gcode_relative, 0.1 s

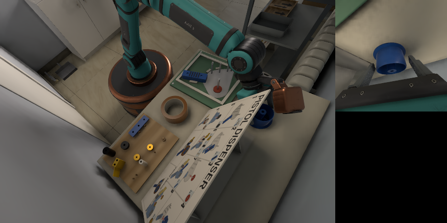R 979 -86 35, 54 -15 -83, 26 96 0, 93. Camera 971 -441 605, -43 25 -87, 75 63 -19

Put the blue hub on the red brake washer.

G91 G1 X-0.4 Y0.2 Z-0.6 A0.0 B0.0 C0.0 S52.6
